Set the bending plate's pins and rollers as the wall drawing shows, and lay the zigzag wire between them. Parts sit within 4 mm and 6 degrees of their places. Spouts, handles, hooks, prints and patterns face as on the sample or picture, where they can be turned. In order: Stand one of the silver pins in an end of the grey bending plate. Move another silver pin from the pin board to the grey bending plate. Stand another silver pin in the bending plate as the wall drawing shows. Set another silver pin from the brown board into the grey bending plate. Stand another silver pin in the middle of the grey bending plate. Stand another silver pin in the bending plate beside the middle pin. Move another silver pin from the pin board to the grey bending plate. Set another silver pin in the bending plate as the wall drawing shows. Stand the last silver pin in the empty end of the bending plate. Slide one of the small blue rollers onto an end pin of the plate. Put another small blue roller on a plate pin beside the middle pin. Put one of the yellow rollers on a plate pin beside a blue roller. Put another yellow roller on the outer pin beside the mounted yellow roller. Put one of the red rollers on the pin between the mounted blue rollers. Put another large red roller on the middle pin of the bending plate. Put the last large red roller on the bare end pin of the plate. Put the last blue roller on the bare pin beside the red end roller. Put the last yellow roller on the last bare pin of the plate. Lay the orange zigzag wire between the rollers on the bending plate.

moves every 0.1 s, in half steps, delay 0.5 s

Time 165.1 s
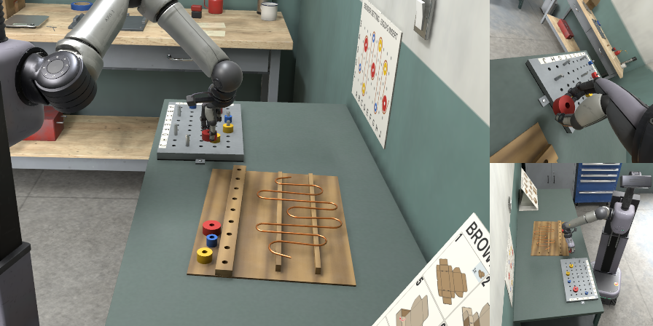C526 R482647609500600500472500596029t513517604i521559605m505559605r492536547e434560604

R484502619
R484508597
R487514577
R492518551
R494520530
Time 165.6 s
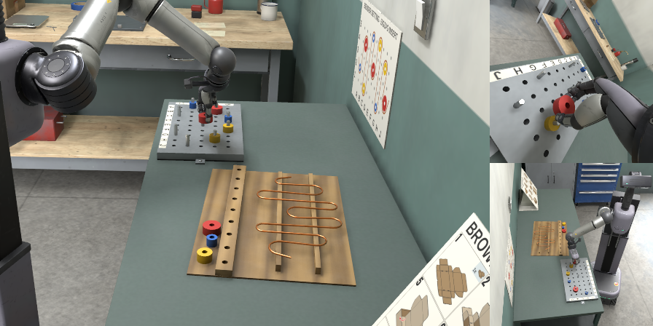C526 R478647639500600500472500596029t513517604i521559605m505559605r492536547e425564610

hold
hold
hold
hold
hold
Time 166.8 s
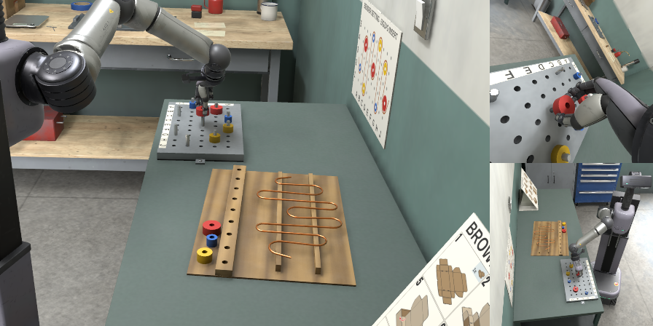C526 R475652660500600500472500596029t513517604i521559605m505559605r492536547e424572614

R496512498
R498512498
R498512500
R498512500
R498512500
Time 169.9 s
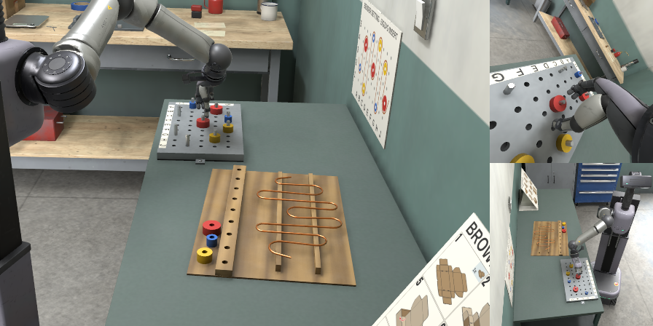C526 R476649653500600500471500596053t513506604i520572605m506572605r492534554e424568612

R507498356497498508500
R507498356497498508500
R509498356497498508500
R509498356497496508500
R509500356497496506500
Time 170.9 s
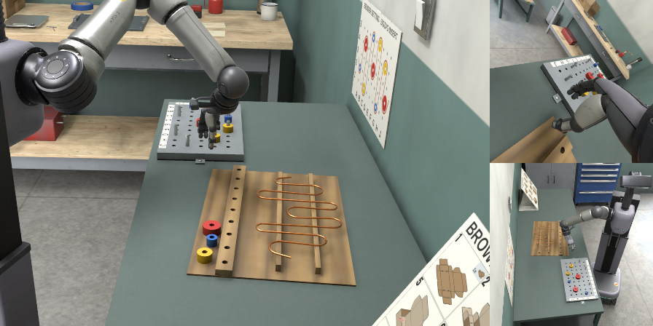C526 R481647594491600497468500595053t513506604i520572605m506572605r492534555e443559599

R509500356497496506500
R509502356495496505500
R509508360495498505500
R507522376497498506500
R505536396498498504500
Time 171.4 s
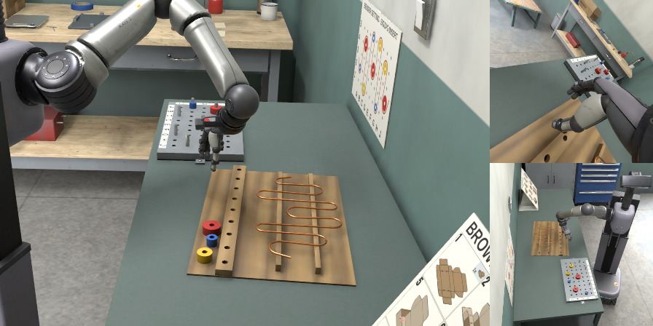C526 R484647564486599496466499594053t513506604i520572605m506572605r492534555e458562587

R503548424
R502552452
R499546476
R499536490
R498522498
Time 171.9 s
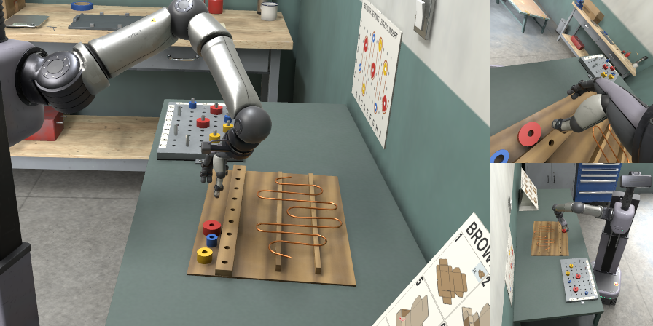C526 R486649536482598494464499593053t513506604i520572605m506572605r492534555e471569571

R498510500
R498502502500500500500
hold
hold
R500514502t500506500i500495500m500495500
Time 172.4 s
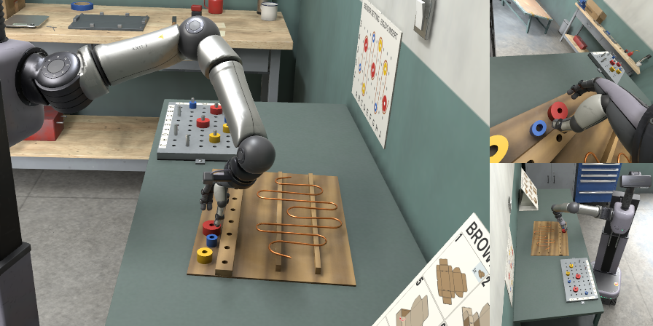C526 R487658525481598493463500593053t513506604i520572605m506572605r492534555e477577561

R502528502
R502532502i500495500m500495500
R500524502t500504500i500495500m500495500
R498514502t500504500i500495500m500495500
Rt500504500i500495500m500495500
Rt500504500i500495500m500495500
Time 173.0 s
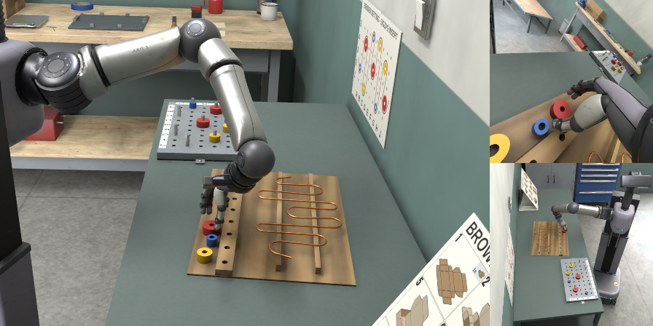C526 R487660525481598493463500593051t513507604i520571605m506571605r492534555e477577561

Rt500504500i500494500m500495500
Rt500501500i500494500m499500500
Rt500503500i500498500m500499500
Rt501510499i499496499m500496499r500500498
Rt501516497i499494498m500493498
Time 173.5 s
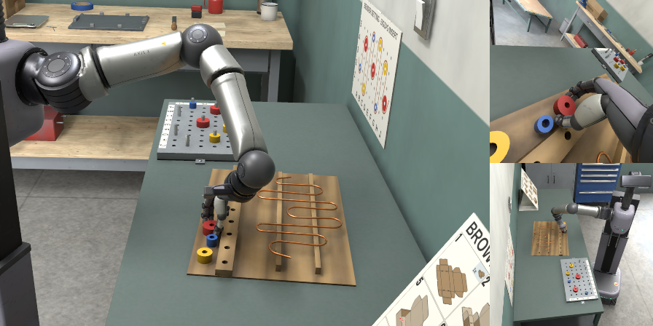C526 R487665525481598493463500593036t513514604i520563606m506563605r492534555e478580559

R500496502t501512497i499495498m500495498r500500497
R500490502t501513497i499492498m500494498
R498476502r500500498
R498458502t501514498m500493499r500500498
R495436509t501514497r500500498
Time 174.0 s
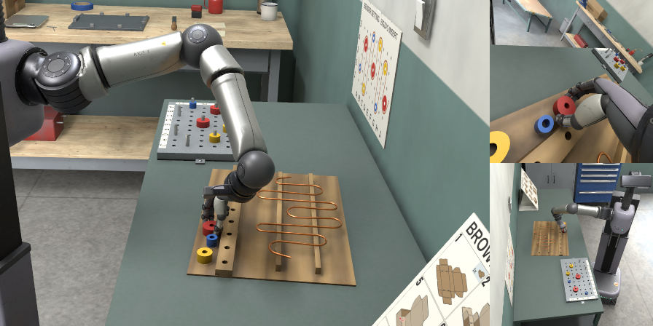C526 R487665525481598493463500593032t513516605i520559606m505560605r492534555e478580559

R493420523t501515497i499491498m500493498r500500498
R487418559500498500500t502517496m500492497r500500498
R481428592500496500500t502519496i499490498r500500498e454446583
R475450622500494500500r500501498e444448594
R471472638500494502500e438456595
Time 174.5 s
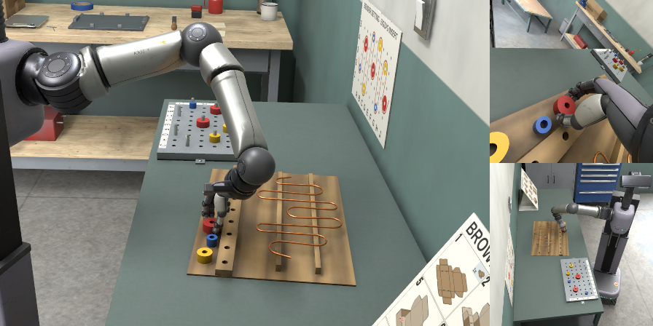C526 R487662525481598493464500593030t513517604i520559605m505560605r492534551e477579560

R471488643500494502500e432464595
R468496645500494502500
R468498645500494500500r499501499
R468498645500494500500
R468498645500494500500
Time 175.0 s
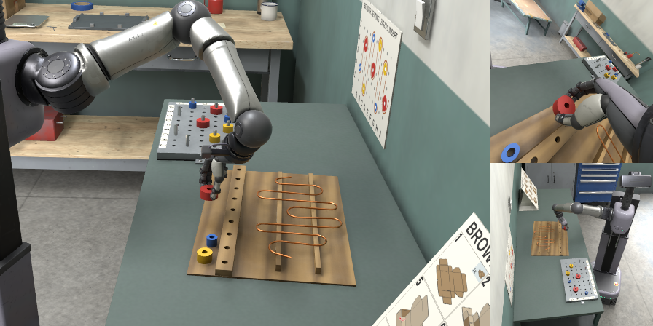C526 R485648537481598492462500592029t513517605i520559606m506559605r492534548e470569574

R470498645
R468498645502494500500
R468496645502494500500
R468496645502494500500
R471498642502494500500
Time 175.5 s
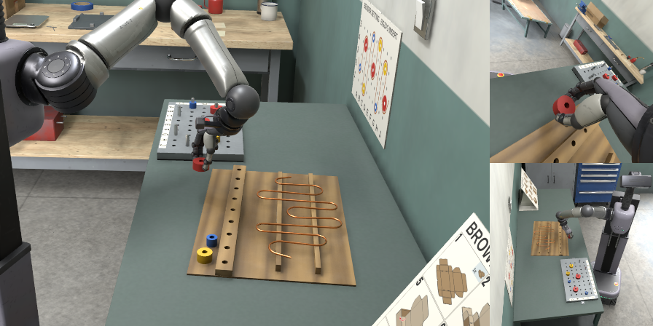C526 R479647567481598491458500591029t513517605i520559606m506559605r491536547e455563592

R472500632
R473504620500496500500
R478510600
R482514578
R488518553
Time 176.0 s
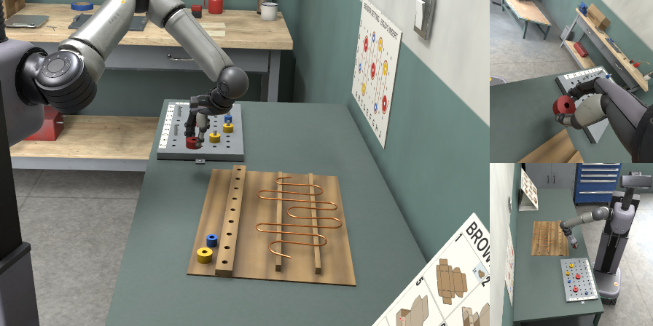C526 R473647597481598490454500589029t513517605i520559606m506559605r491536547e439562603

R492518531
R494512513502500498500
R498506504
hold
hold
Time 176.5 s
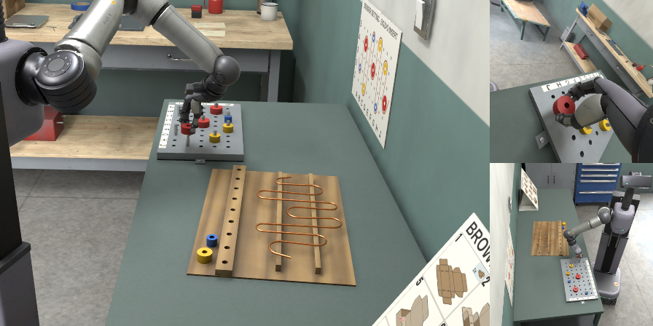C526 R468649620481598489452500587029t513517605i520559606m506559605r491536547e429565609

hold
Rt503518495
R498498502
hold
R498502504
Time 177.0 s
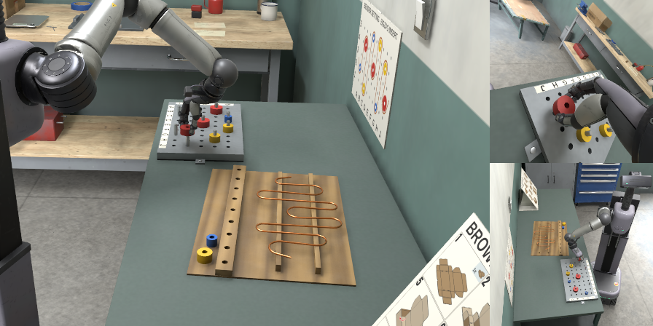C526 R467652624482598490452500587029t513517605i520559606m506559605r491536547e429566610

R498508502
R498512500
R498512500
R496512500
R496512500
R496512500
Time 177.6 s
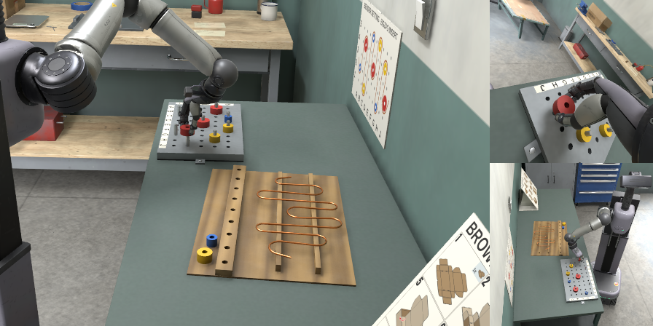C526 R467652624482598490452500587029t514517604i520559606m506559605r491536547e429567610

R498512498
R498512498
R498512500
R498512500
R498512500
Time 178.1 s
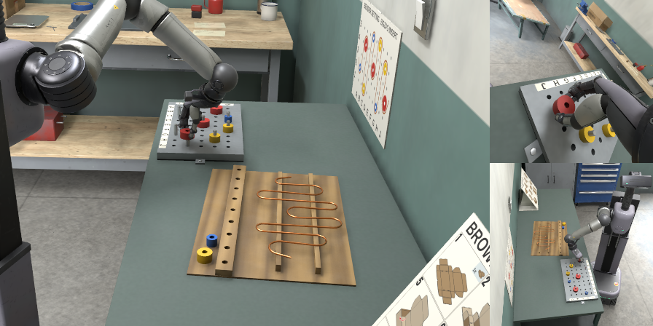C526 R467655625482598490451500587029t514517604i520559606m506559605r491536547e430568611

R498512500
R498512500
R496508500
hold
hold
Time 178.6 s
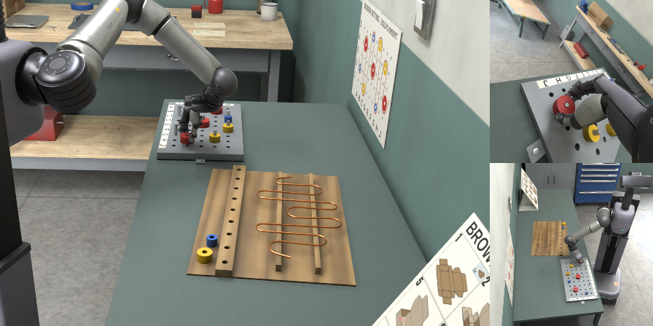C526 R467658625482598490452500587029t514517604i520559606m506559605r491536547e431570611

hold
hold
R498498500t500514497i499492498m499494498
Rt500505499i500497499m500498499
R498500500t500499500i500501500m500501500
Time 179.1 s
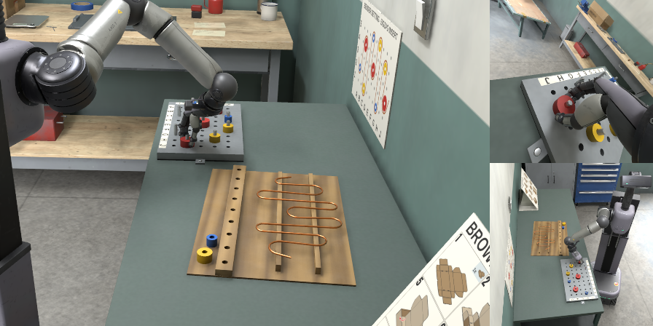C526 R467660625482598490452500587029t514517604i520559606m506559605r491536547e432572612

Rt501498500i500502500m501502500
Rt501497500i500503500m500503500
R498494500t500496500i500504500m500504500
R498486500t500493500i500508500m500508500r500499504
R498464500t499496500
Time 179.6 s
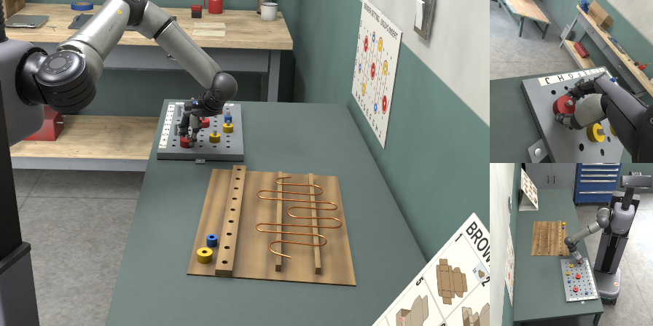C526 R467660625482598490452500587030t513517604i520559606m505559605r491536547e432572612

R499444494r501499504
R502434468r501499505
R508436434500502500500
R514454399500504500500r500499504
R519472373500508500500
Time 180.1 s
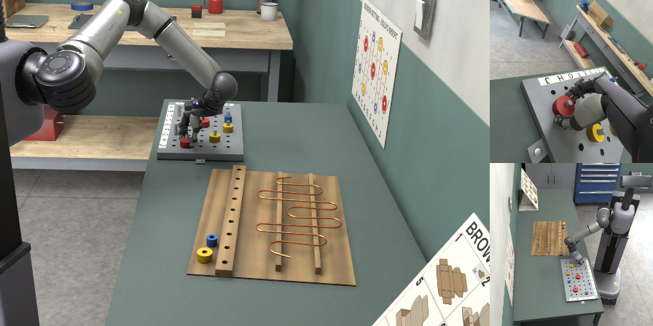C526 R467660625482598490452500587041t514511604i520565606m506565605r491536547e432571611

R521486361500508502500
R523494358500510502500
R522498356500510500500
R522498356498510500500
R522498356498510500500
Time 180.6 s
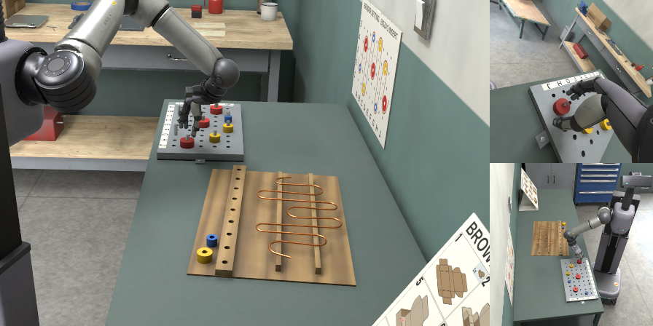C526 R468649617482598490452500588047t513509604i520569606m506569605r492534555e431564608

R522498356498510500500
R522500356500510500500
R522500356498510500500
R522498356498510500500
R522498356498510500500
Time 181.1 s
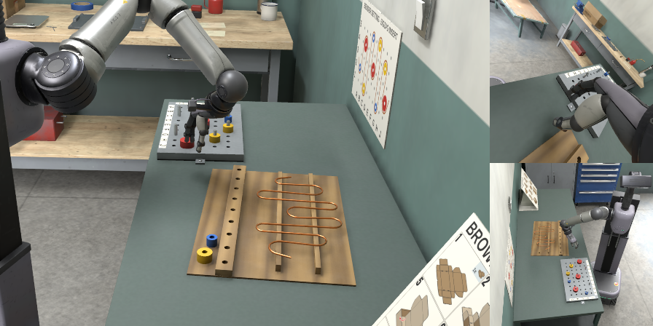C526 R474648588481598492459499591047t513509604i520569606m506569605r492533556e444562600

R522498356500510500500
R522500356500510500500
R521502358498510500500
R521508361498510500500
R519522377498510500500
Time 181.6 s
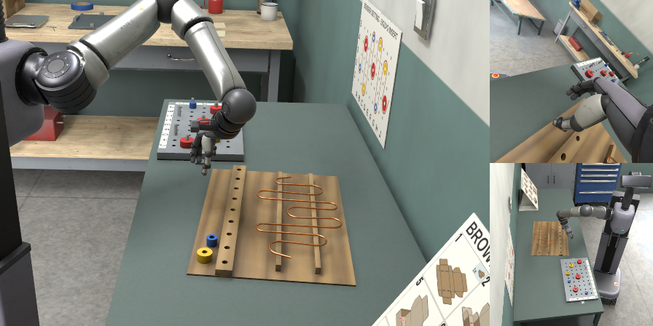C526 R479647558481598493465500594047t513509604i520569606m506569605r492533556e460564587

R515536395
R511548425
R506552452
R503548476
R499536490
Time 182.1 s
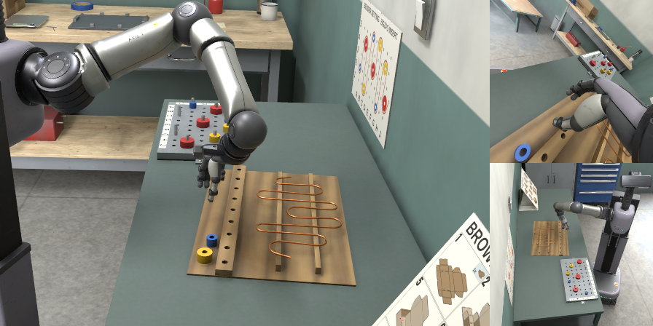C526 R485648529480598495472499596047t513509604i520569606m506569605r492533556e473572567

R498522498500502500500
hold
hold
hold
hold
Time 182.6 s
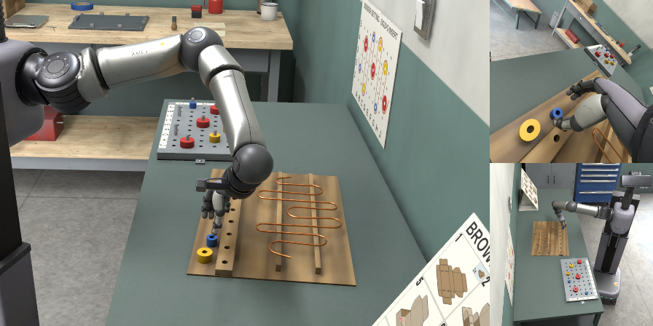C526 R488657514479598495475500597047t513509604i520569606m506569605r492533556e479580553

R500500502t500505500i499495500m500495500
R502502502
R502504502t500505500i500495500m500495500
R500508502t500504500i500494500m500495500
R498516502t500504500i500494500m500495500
R498522502t500504500i500494500m500495500
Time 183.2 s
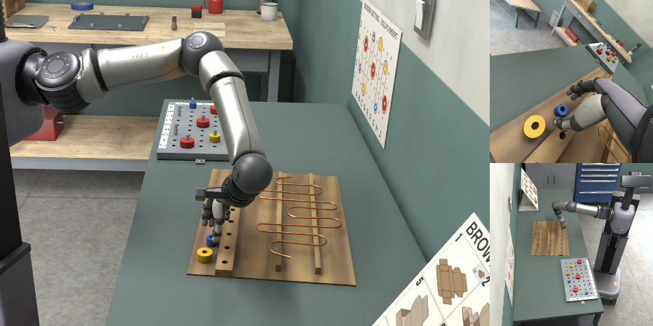C526 R488660513479598495476500597047t513509604i520569606m506569605r492533556e479582551

R500522502t499504500i500494500m500495500
R500520502t499504500i500494500m500495500
Rt500504500i500494500m500495500
Rt500505500i500493500m500495500
R498500500t500505500i500493500m500495500
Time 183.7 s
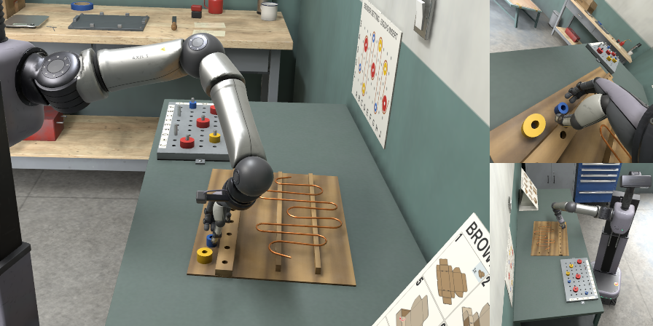C526 R488662513479598495476499597031t513516605i520560606m506561605r492533556e479582551

Rt500505500m500495500
Rt500500499i500499499m500495500
Rt501505499i499495498m499498499
Rt501510498i499494498m499497498r500500498
Rt501515497i499492498m499496498
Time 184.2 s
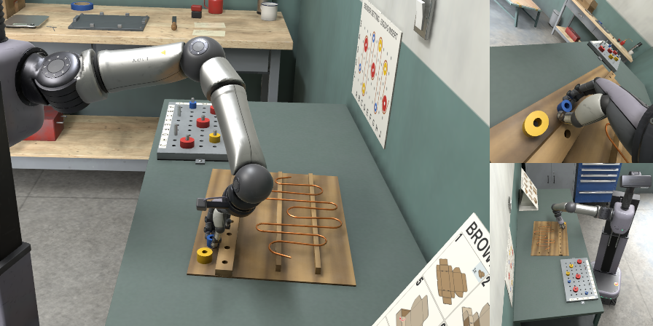C526 R488665513479598495476500597018t513522605i520551606m506553605r492533556e479584550

R498496502t501514496m500496498r500500497
R498490502m500495498
R498476502i498492497r500500498
R500460504m500494497r500500498
R497438510
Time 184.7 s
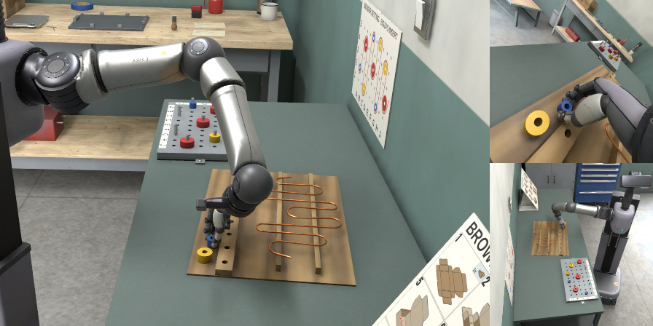C526 R488665513479598495476500597015t512522605i520549606m505551605r492534555e479584549

R493424523500498500500t502513497r500500498
R485420555500494500500
R479428588500492500500r500500498e471444589
R472450617500488500500
R468472633500486500500
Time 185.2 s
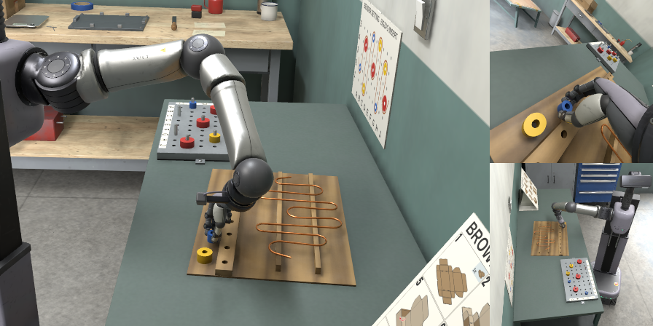C526 R488661513479598495476500597014t512523604i521548606m505551605r492534551e479583551

R467488639500484500500t503513497r500501499
R467496641500484500500
R465498641500484500500
R465498641500484500500
R465498641500484500500m499495498r500501499
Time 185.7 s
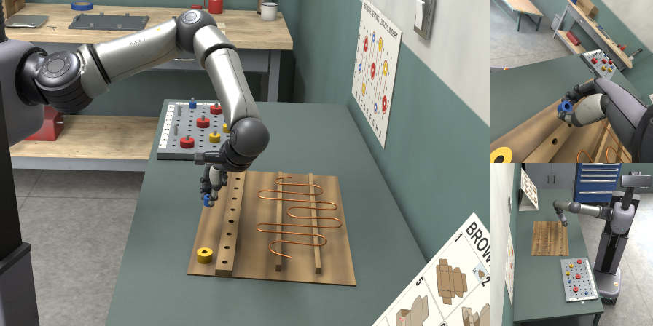C526 R485648528480598494471500596014t512523605i521548606m506551605r492534549e475574565

R465498641502484502500
R465498639502484502500
R465498639502484500500
R467498639500484500500
R465498641500484500500
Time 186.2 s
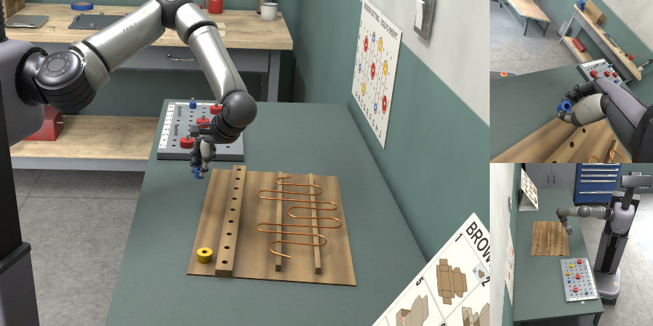C526 R478647556481598491460501592014t512523605i521548606m506550605r492535548e461566587

R465498641500484500500
R465498639502484500500
R465498639502484500500
R465498639502484500500
R467498639502484500500
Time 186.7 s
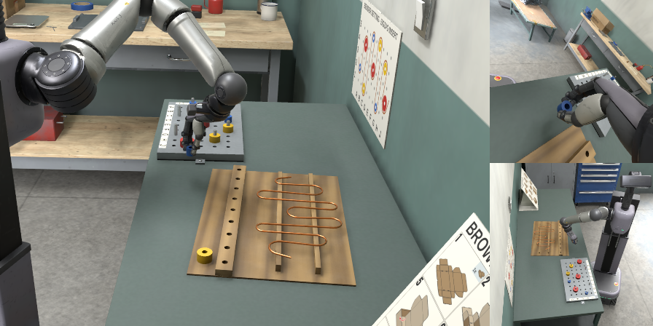C526 R471647585482598489450500587014t512523605i521548606m505550605r492535547e444564602

R467500637502484500500
R469502625500488500500e472512513
R470506611500490500500e489504505
R475510592e498504502
R481514572502496498500
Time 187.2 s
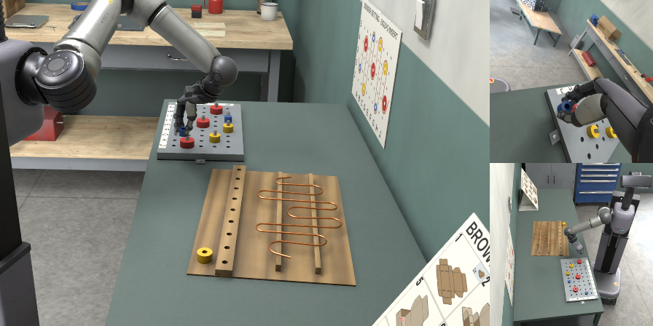C526 R464647613483598487440500580014t512523605i521548606m505550605r492535547e428564609

R488518549
R493518527
R494514513
R498506504
hold
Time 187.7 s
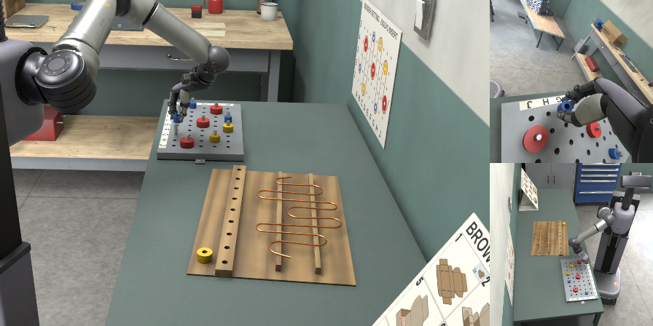C526 R458648637484598485434500575014t512523605i521548606m505550605r492535547e423567612

hold
Rt501514496r500501499
R496498500
R494500501
R494504501
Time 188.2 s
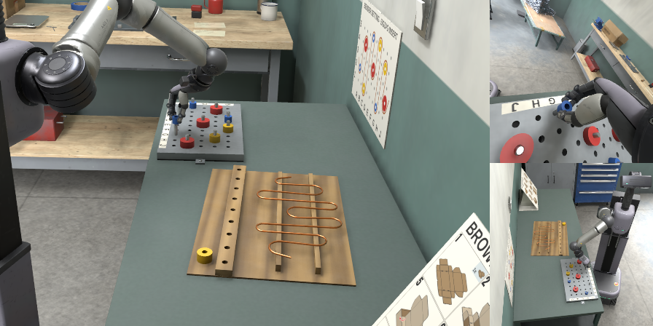C526 R457652642484598486434500575014t512523605i521548606m505550605r492535547e423569613

R496508502
R496512500t502510497i498494498m501497499
R498512500r500500501
R498512500
R498512500
R498514500
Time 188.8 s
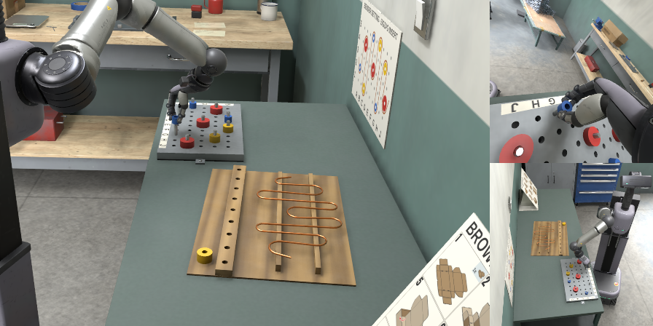C526 R457652642484598486434500575014t512523605i521548606m505551605r492536546e423569613

R498514498
R498514498
R496514500t502512498
R496512500i498493498
R496512500t503512497
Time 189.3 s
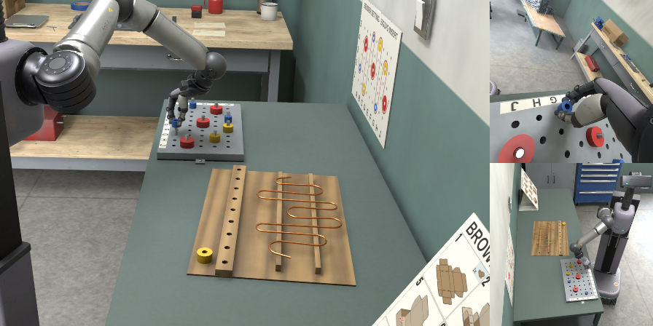C526 R457655643484598486434500575014t512523604i520548606m506551605r492536547e424571614

R498512500
R498512500m499496498
R498510500t502512497i499491497
hold
Ri498491497m500495499
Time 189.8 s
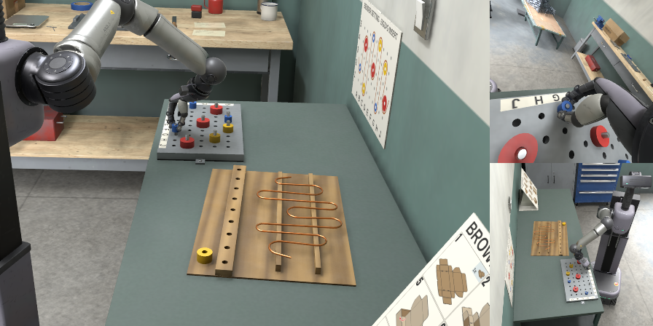C526 R457658642484598486434500575014t512523605i520549606m506551605r492536547e425573614

Rt501513497
Rm500495498
Rt501514496
Rt501507499i499496499m500498499
R498500498t501500500i501500500m500500501
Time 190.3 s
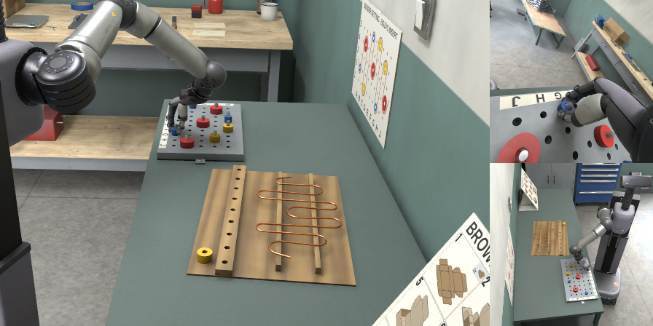C526 R457660643484598486434500575014t513523605i521549606m505551605r492536547e425574615

Rt501498500i500501500m500501500
Rt500498500i500503500m500503500
R498496500t500497500i500504500m500504500
R498492500t500493500i499511499m500509500r500499502
R498476500t500487500i499518499m500515500r500498505
